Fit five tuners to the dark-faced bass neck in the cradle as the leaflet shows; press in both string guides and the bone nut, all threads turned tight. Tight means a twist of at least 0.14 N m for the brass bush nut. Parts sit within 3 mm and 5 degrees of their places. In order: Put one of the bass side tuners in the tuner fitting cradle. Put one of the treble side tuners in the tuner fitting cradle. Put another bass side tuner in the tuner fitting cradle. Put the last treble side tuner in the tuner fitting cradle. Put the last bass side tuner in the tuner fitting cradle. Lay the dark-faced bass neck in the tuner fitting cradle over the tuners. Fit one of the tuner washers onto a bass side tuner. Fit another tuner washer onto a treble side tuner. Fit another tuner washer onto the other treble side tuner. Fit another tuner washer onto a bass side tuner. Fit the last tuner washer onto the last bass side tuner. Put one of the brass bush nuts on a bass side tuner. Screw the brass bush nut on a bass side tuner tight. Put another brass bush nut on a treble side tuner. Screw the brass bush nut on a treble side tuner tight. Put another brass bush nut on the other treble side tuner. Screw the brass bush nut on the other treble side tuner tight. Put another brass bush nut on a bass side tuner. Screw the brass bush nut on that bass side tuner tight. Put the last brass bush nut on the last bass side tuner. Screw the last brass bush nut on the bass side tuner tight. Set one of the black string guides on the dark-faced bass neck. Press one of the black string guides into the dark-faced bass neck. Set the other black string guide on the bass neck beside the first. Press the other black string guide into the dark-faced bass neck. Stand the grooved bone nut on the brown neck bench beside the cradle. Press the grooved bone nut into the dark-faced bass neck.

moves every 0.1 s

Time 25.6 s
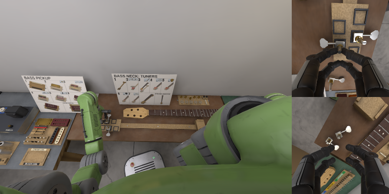C557 R640658306500600500442499581025t518479646i518521647m482521647r482479647e573613273 L419676318498600497497497400004t518508646i518488645m482495646r482505646e440634249 E484557

L497502497504500496500t500487494i500521490m500522488r500478488
L498501498t500495498i500507497m500508496r500492496
L499501498t500501500i500499500m500499500r500501500
L499500498t500501500m500499500r500501500
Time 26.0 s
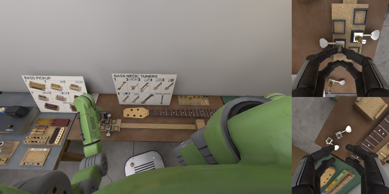C557 R640658307500600500442499581025t518479646i518521647m482521647r482479647e573613273 L418677318502600500497500400006t518509646i518487645m482494646r482506646e440635247 E484557

Lt500501500i500498500m500499500r500501500
Lt500502500i500498500m500498500r500502500
Lt500506500i500494500m500494500r500507500
Lt500507500i500493501m500490500r500509500
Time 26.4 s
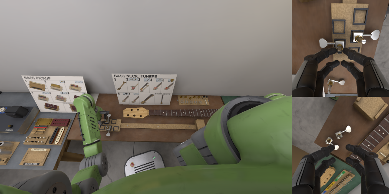C557 R640658306500600500442499581025t518479646i518521647m482521647r482479647e573613273 L418677318502600500497500400015t518514646i518482646m482490647r482511647e440635247 E484557

Lt500505500i500495501r500508500
Li500499501
L499495499t500504500i500498500m500494500r500506500
L499484499i500499500
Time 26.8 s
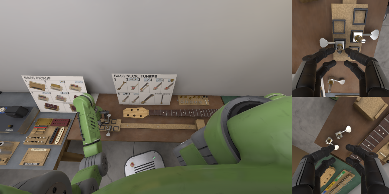C557 R640658306500600500442499581025t518479646i518521647m482521647r482479647e573613273 L418676318502600500497500400023t518518646i518479647m482482647r482517647e440635247 E484557

L494476500501501501500i500500499
L483476503501503502500i500501500
L469481508500506504500
L455489513500510506500
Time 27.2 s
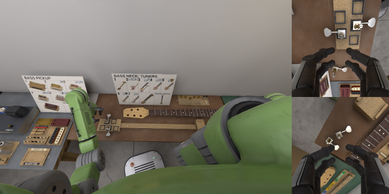C557 R640658307499600500442499581025t518479646i518521647m482521647r482479647e573613273 L409666321497600501490501400026t518521646i518479646m482479647r482521647e437631252 E484557

L445494515501513508500
L441497516501513508500
L445499515502512508500
L455502512502510507500
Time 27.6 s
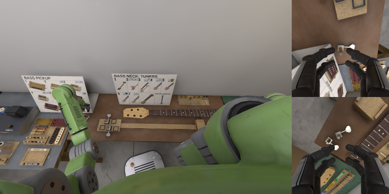C557 R640658306500600500442499581025t518479646i518521647m482521647r482479647e573613273 L388665327489599503474500403025t518521646i518479646m482479647r482521647e429628260 E484557

L468508507502507506500
L482515503502504504500
L492517501
L498510500
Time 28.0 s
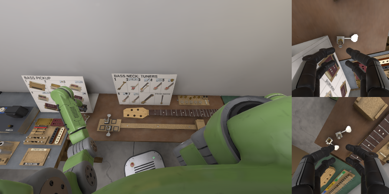C557 R640658306500600500442499581025t518479646i518521647m482521647r482479647e573613273 L378671329484599505467500405025t518521646i518479646m482479647r482521647e427629262 E484557

L500503499
hold
hold
L499507499500499500500t500496500i500504500m500505500r500496500
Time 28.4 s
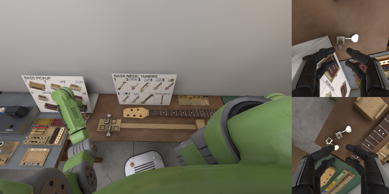C557 R640658306500600500442499581025t518479646i518521647m482521647r482479647e573613273 L378672329483598506468500405025t518521646i518479646m482479647r482521647e427629261 E484557

L498515498500497500500i500505500r500495500
L498517498t500496500
L499514499t500497499i500506498m500506498r500494498
L500509499t500499500i500502500m500502500r500498500
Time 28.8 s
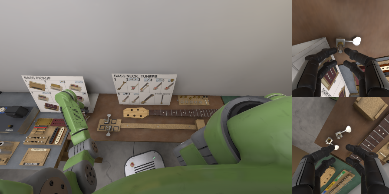C557 R640658306500600500442499581025t518479646i518521647m482521647r482479647e573613273 L378678329483598505470500405016t518516646i518484646m482484646r482516646e427630261 E484557

Lt500496500i500504500m500505500r500496500
Lt500497501r500497501
Lt500496500i500504500m500505500r500496500
L499500499t500496500i500504500m500505500r500495500
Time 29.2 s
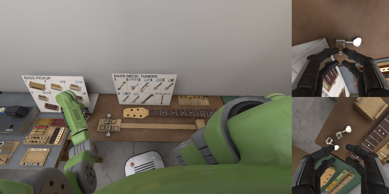C557 R640658306500600500442499581025t518479646i518521647m482521647r482479647e573613273 L378679329483598505470500405009t518513646i518488647m482490647r482511646e427631260 E484557

Lt500498500i500499500m500505500r500495500
Lt500501500i500499500m500505500r500495500
Lm500504500r500495500
Lt500493497i500510496m500508496r500492496
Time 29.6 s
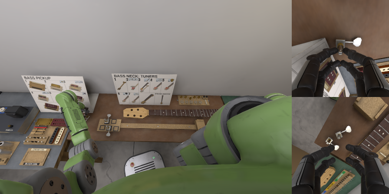C557 R640658306500600500442499581025t518479646i518521647m482521647r482479647e573613273 L378679329483598505470500405010t518513647i518487647m482493647r482507647e427631260 E484557

Lt500485494i500521491m500518490r500482490
Lt500479490i500529484m500527482r500474483
Lr500474484
L500497499i500528485m500526484
